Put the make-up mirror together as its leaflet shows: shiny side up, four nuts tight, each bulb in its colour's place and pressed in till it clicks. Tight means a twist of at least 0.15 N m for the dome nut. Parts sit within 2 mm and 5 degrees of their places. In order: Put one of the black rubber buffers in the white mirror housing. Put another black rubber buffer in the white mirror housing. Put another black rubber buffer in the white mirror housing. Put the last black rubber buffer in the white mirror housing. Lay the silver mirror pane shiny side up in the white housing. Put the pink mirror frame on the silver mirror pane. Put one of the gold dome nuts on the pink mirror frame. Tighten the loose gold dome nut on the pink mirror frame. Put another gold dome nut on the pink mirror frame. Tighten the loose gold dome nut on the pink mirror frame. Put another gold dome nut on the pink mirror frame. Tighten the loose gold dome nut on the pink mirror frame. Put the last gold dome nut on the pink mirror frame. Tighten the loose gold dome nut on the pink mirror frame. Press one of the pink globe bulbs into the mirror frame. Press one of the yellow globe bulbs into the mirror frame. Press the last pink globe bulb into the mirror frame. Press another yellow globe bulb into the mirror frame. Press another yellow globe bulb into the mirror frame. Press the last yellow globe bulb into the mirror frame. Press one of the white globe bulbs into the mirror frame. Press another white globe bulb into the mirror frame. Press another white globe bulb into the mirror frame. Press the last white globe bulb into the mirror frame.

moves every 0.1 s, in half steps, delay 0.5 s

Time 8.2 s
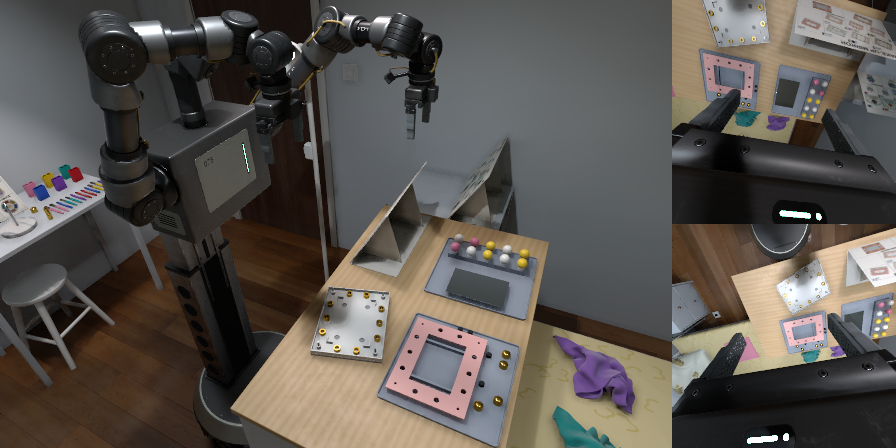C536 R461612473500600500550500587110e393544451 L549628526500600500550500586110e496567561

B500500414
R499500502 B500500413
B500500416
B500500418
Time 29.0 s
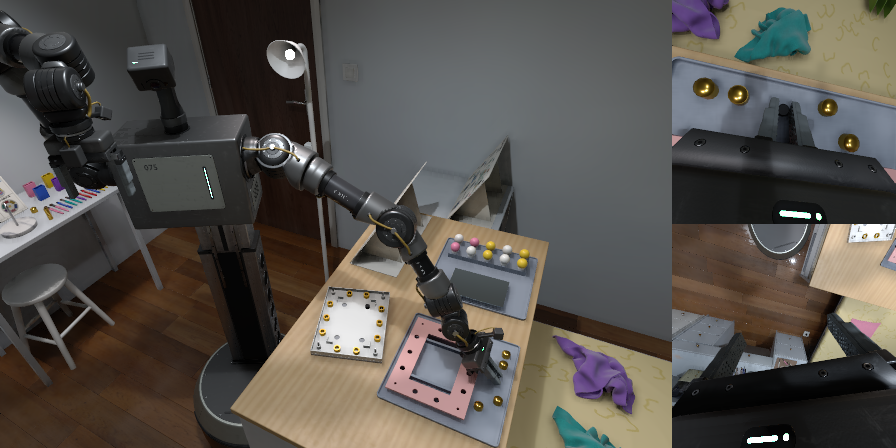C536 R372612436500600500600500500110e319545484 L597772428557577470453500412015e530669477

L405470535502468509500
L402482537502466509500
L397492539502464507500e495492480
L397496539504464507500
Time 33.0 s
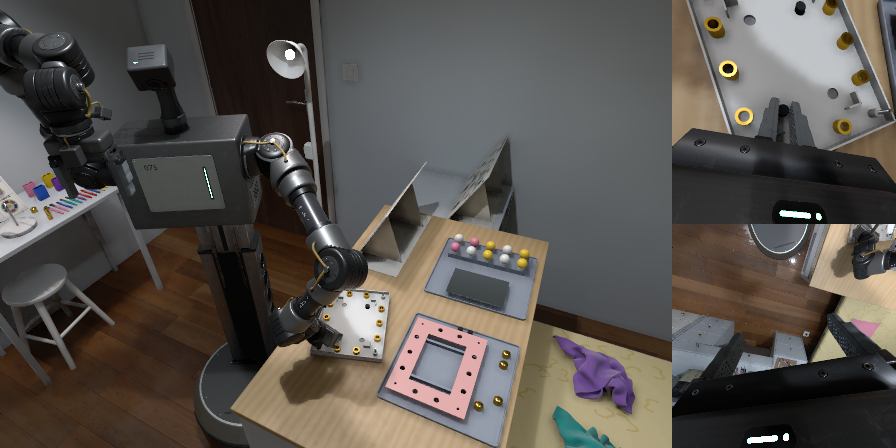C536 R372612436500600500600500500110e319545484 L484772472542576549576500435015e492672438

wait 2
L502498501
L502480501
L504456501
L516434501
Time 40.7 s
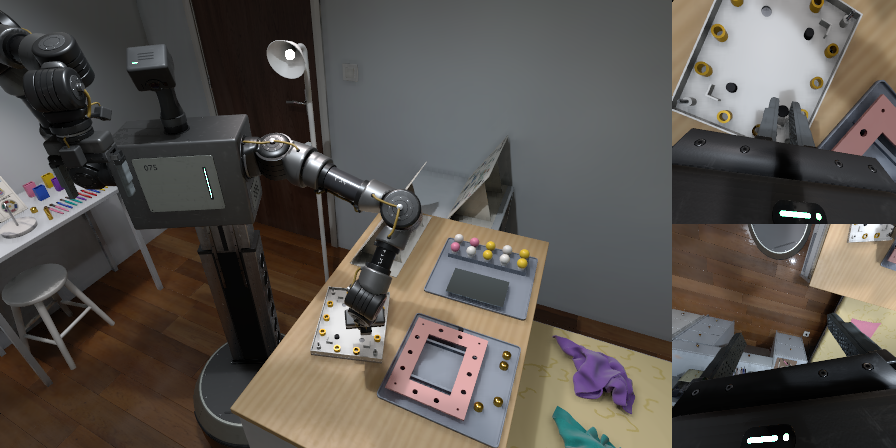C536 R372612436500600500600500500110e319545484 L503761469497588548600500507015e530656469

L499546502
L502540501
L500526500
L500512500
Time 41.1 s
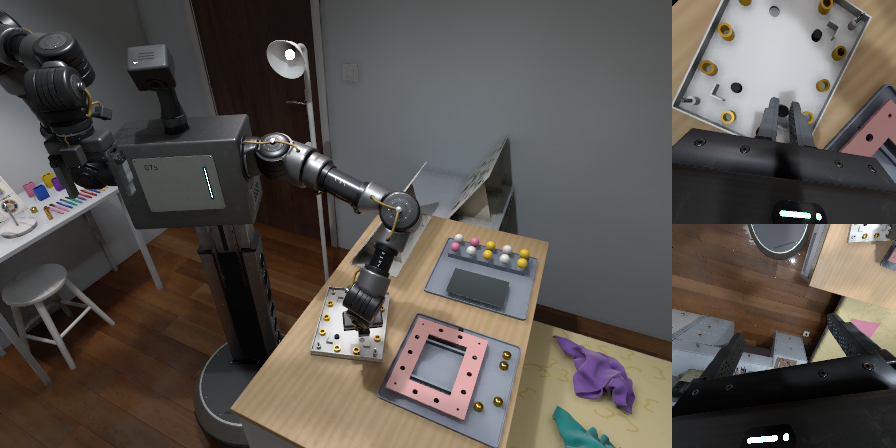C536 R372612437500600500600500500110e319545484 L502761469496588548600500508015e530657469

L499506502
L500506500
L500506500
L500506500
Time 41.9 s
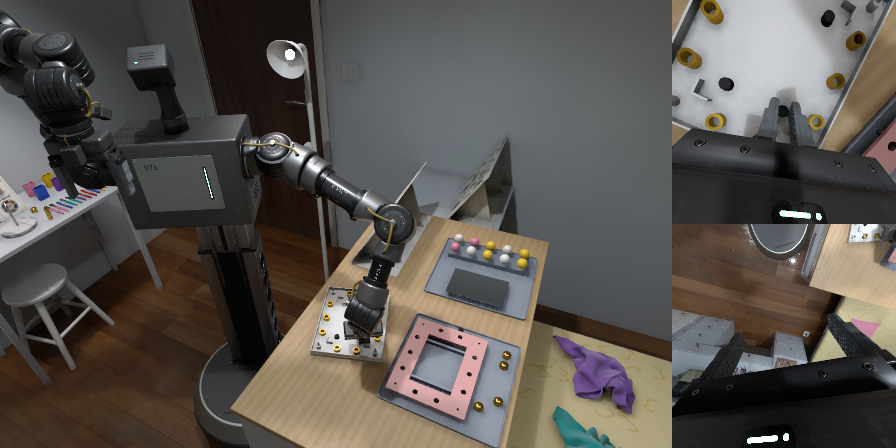C536 R372612437500600500600500500110e319545484 L503772469497588548600500508015e526663467

L500502500500500500515
L500502500500500500509
hold
hold
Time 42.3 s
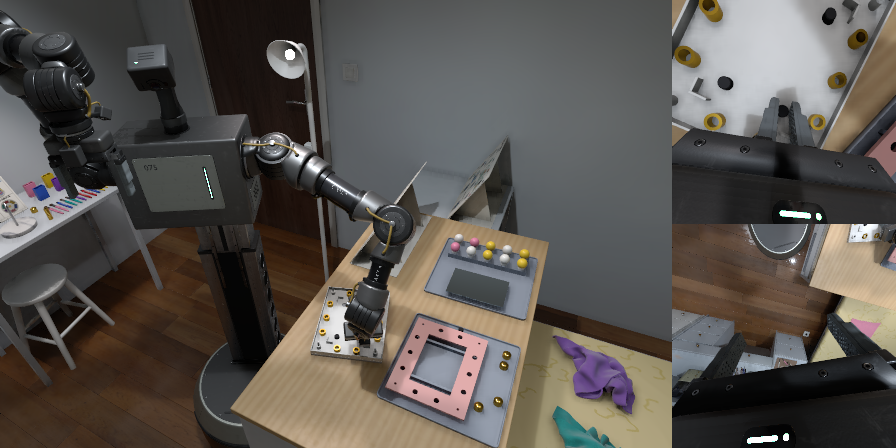C536 R372612437500600500600500500110e319545484 L503772470497588548600500508015e526663467

L500494500
L500474500
L502452501
L520430502500504500500
L542420506500508500500
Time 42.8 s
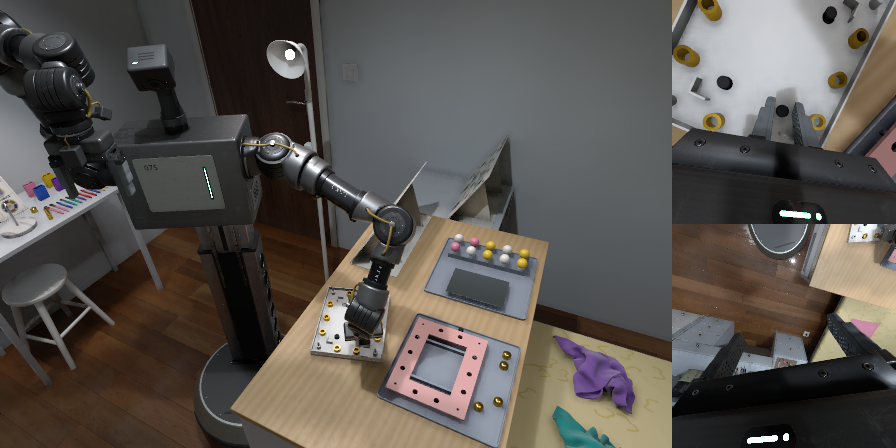C536 R372612436500600500600500500110e319545484 L503773469496588548600500508024e526663466

L571432508500514500500
L595456508499520502500e527458537
L609478510500522500500e520470533
L614488510498524499500e516480530
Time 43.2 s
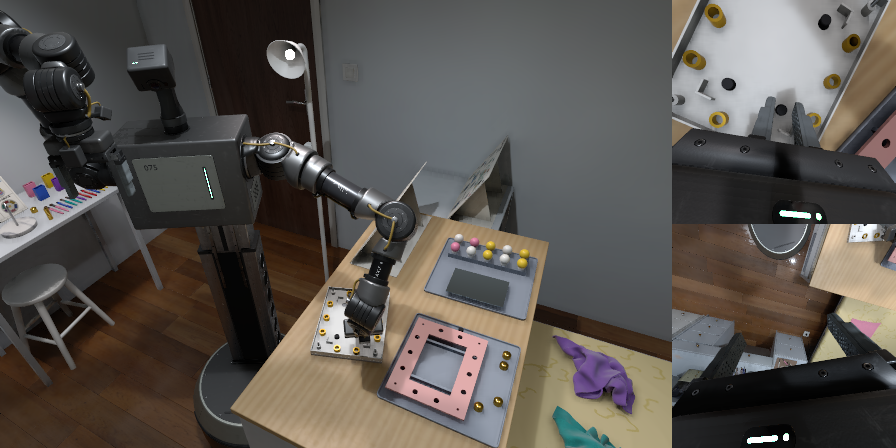C536 R372612436500600500600500500110e319545484 L503766469497588548600500507024e530658469

L614496510498524499500
L614500510500524500500
L613500511501524498500
L614502510501524498500
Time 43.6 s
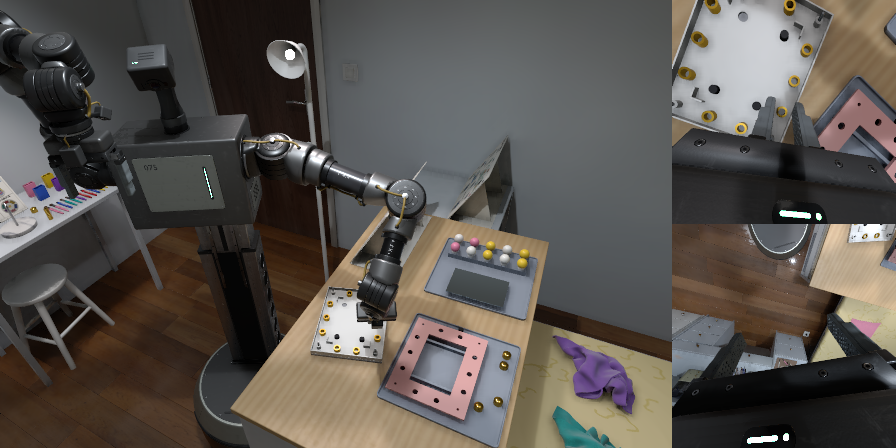C536 R372612437500600500600500500110e319545484 L516754471501588547600500498024e535650476

L614504510501524498500
L614508510501524498500
L610516508501522496500
L602524508501520496500
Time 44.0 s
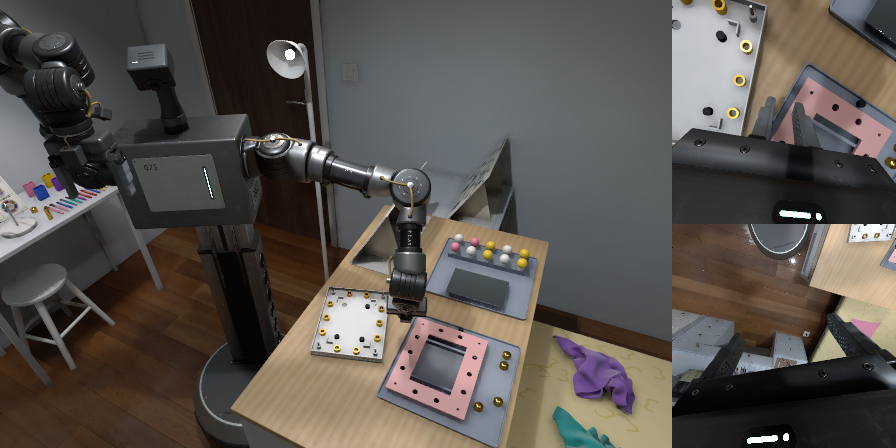C536 R372612436500600500600500500110e319544484 L543753473509589546598501479024e538647482

L580524504501518498500
L557522504501514498500
L527514499
L508506500
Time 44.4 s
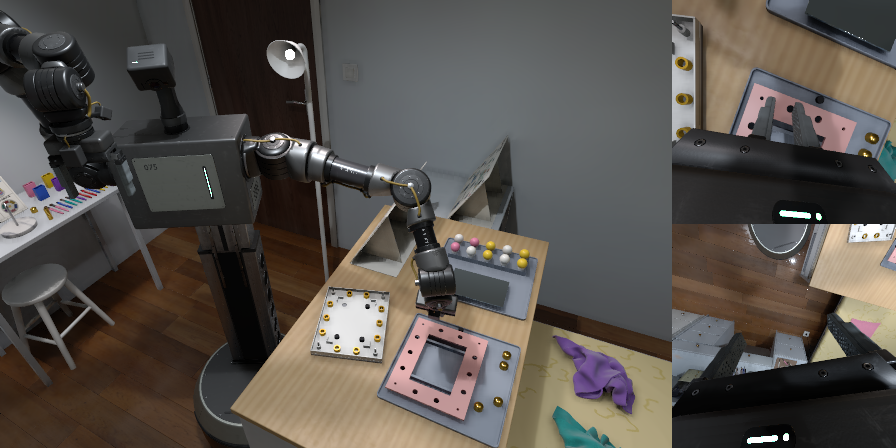C536 R372612436500600500600500500110e319544484 L566754475516588544593501463024e537650482

hold
hold
L500518500
L502536499
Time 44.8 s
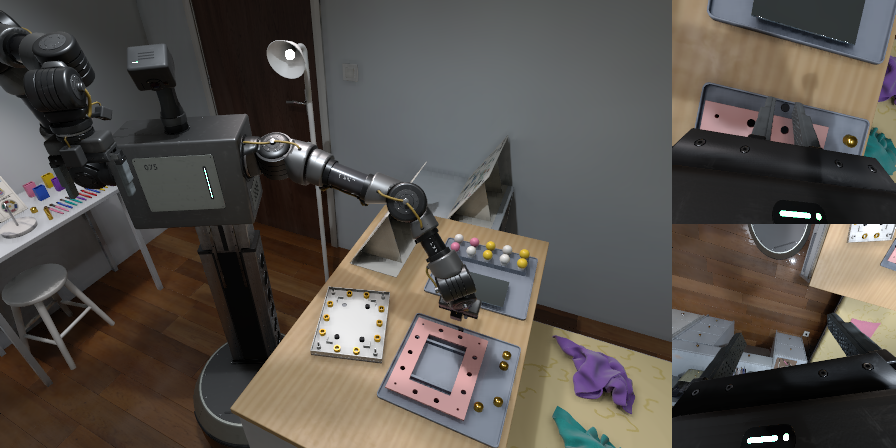C536 R372612436500600500600500500110e319544484 L581759476522588543589501454024e534656478

L501552496
L501554496
L501550498
L500538500
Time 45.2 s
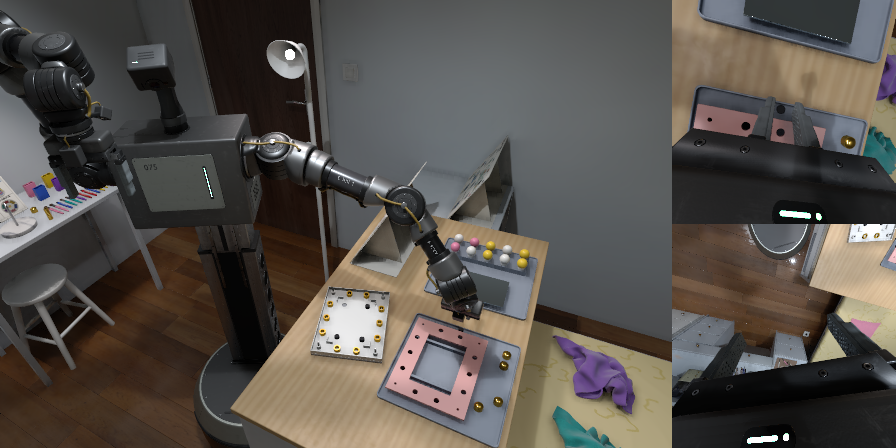C536 R372612437500600500600500500110e319544484 L582759476522588542588500453024e534657477

L499520502
L500506500
hold
L498500499500500500486
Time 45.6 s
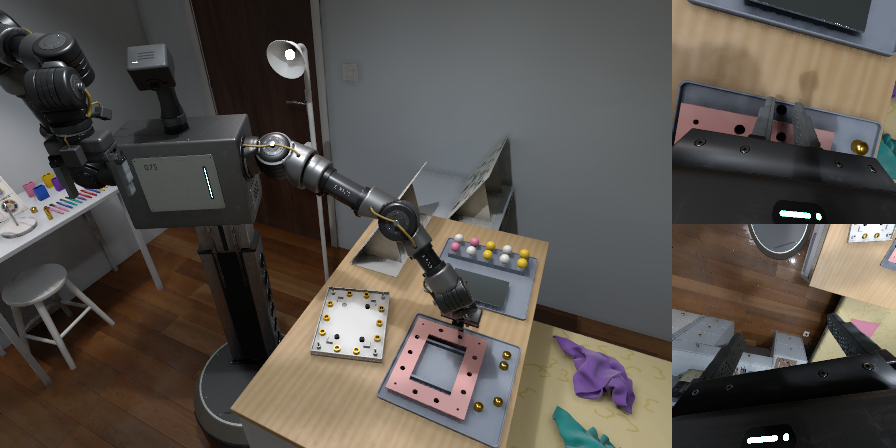C536 R372612436500600500600500500110e319544484 L582770475522588543588500453024e527669473

L500500500
hold
hold
hold
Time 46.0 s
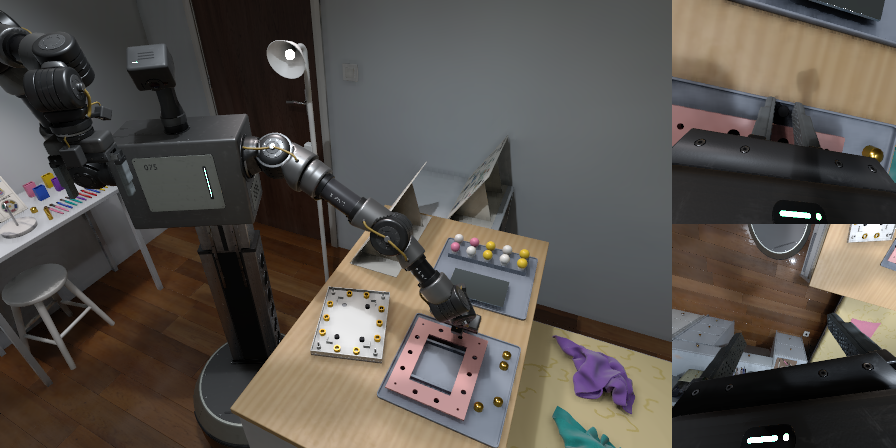C536 R372612436500600500600500500110e319544484 L582774476522588543588500453024e525673472

hold
L500476500
L496450501
L481428507500496500500
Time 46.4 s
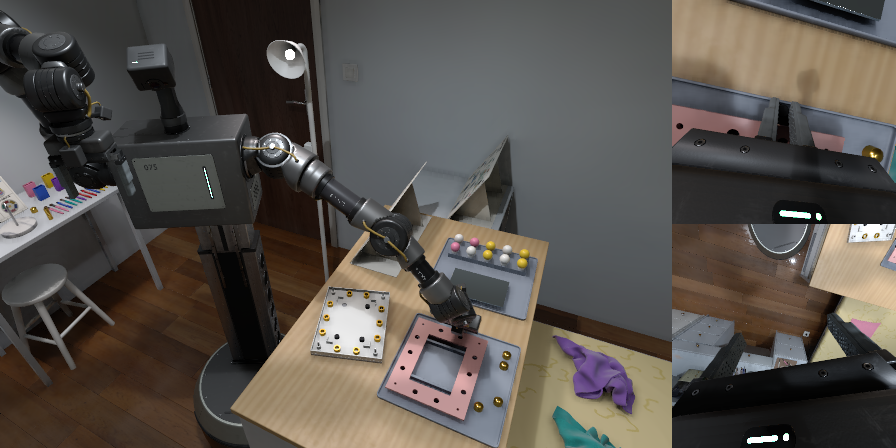C536 R372612436500600500600500500110e319544484 L582774476522588543588500453015e525673472

L463418514498492501500
L438426522498484501500
L417444530498478501500
L403466535499474502500
L398482535499472504500
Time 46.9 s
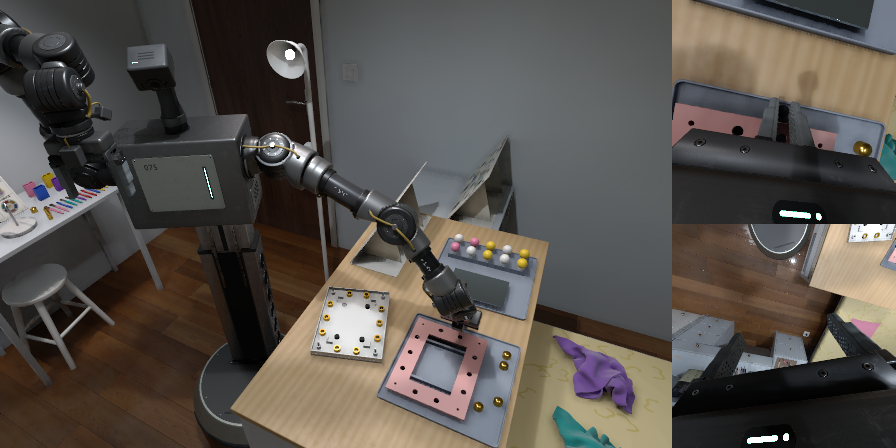C536 R372612436500600500600500500110e319544484 L581765476522588543589500454015e532661476

L396494537499472504500
L393498538499472502500
L392502538499472502500
L393502538501472502500
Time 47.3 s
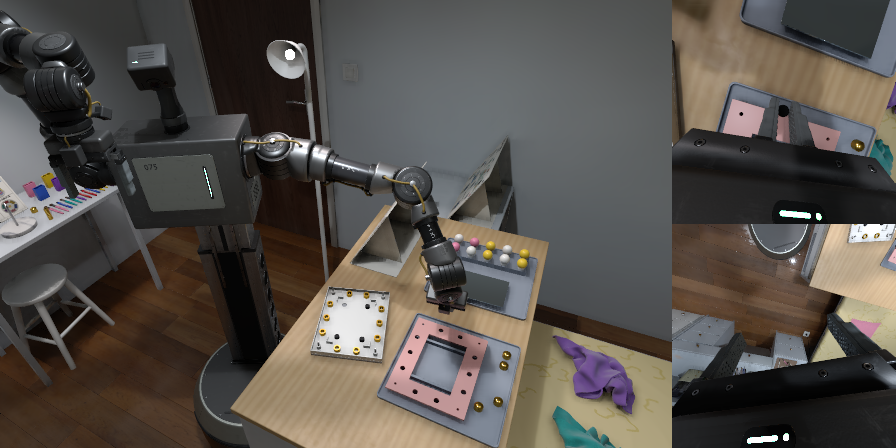C536 R372612437500600500600500500110e319544484 L565753481517589543594499466015e541647491

L393504538501472502500
L392504538501472502500
L392506538501472502500e501500498
L392506538503470503500
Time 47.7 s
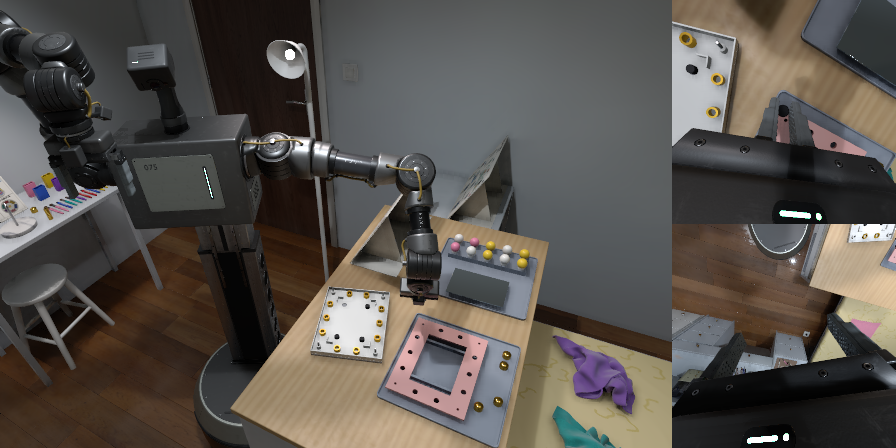C536 R372612436500600500600500500110e319544484 L543752489508590544599499485015e542645498

L394510536503472503500
L393518538503472503500
L398526535504474501500
L410532532504476501500
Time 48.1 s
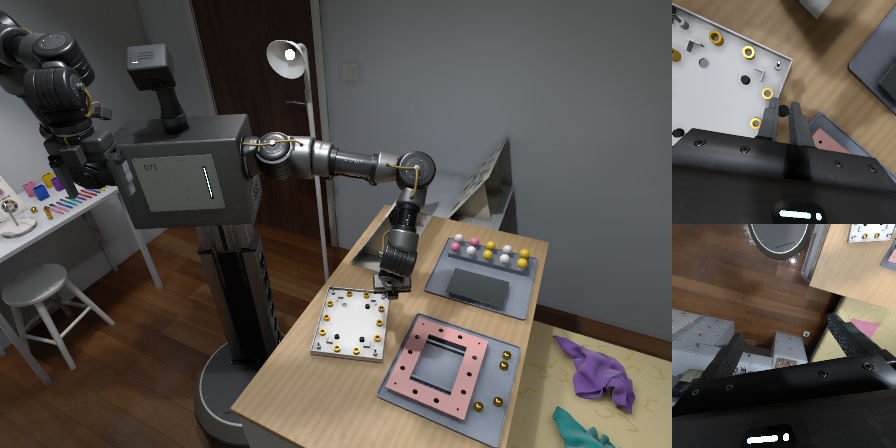C536 R372612436500600500600500500110e319544484 L524752495500590545600499502015e543645500

L428530525503482503500
L449526519501486502500
L474514509
hold
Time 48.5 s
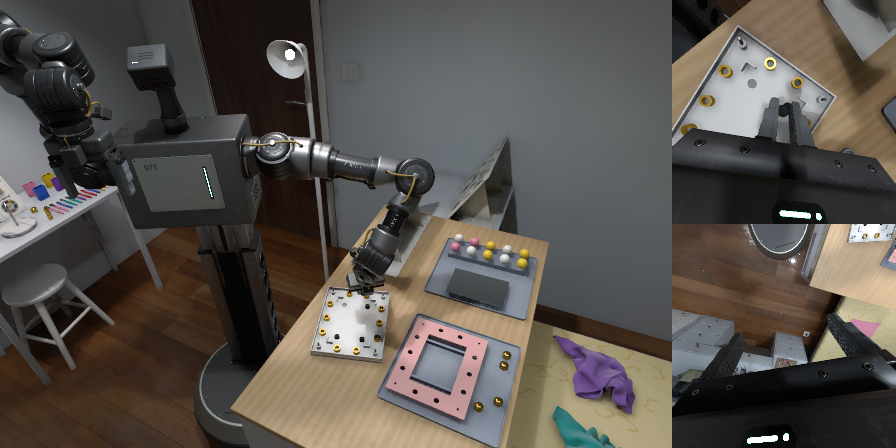C536 R372612437500600500600500500110e319544484 L500756503490589545597500523015e541649495

hold
hold
L500522500e492512483
L500542500
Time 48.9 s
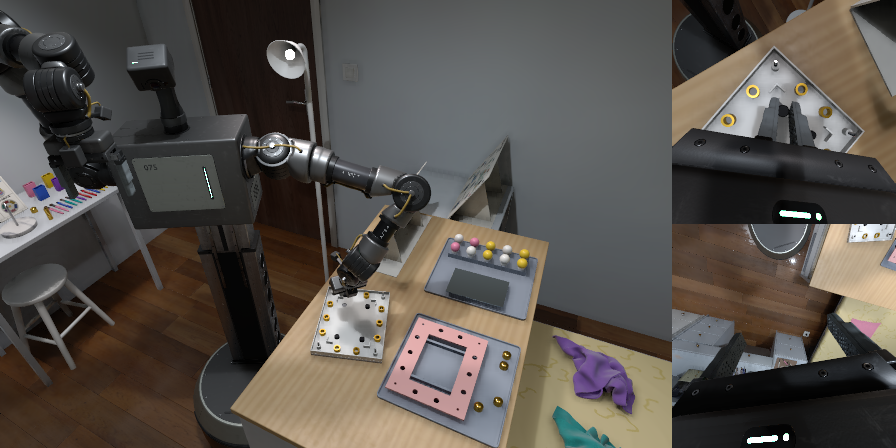C536 R372612436500600500600500500110e319544484 L489761507484588545594500533015e539655491

L500548500
L499542502
L498528499500500500500
L500512500
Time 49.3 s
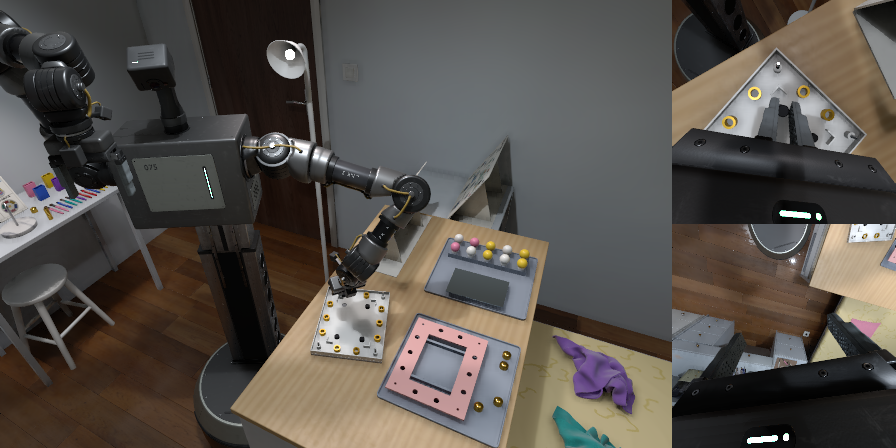C536 R372612437500600500600500500110e319545484 L489762508484588545594500533015e539656490

L500504500
L500506500
L500508500
L500506500
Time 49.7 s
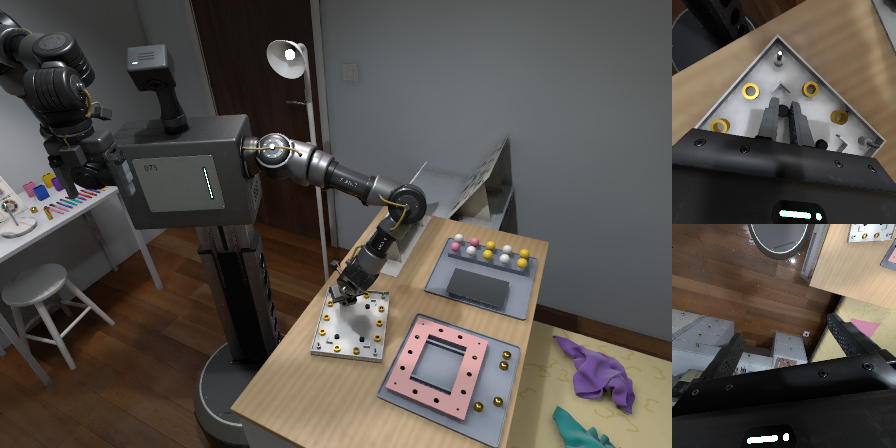C536 R372612436500600500600500500110e319545484 L489771508484588545594500533015e537660487

hold
L500502500
hold
hold
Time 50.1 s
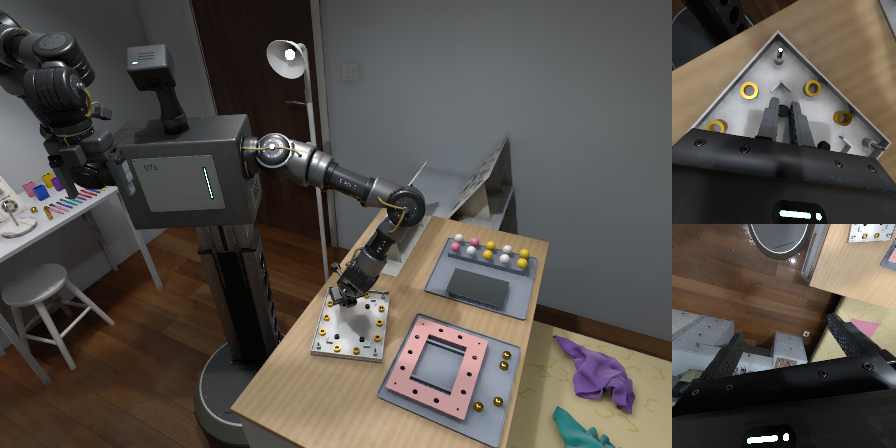C536 R372612436500600500600500500110e319545484 L489772507484588545594500533015e536662486

L500502500500500500514
L500502500500500500509
hold
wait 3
L499490502
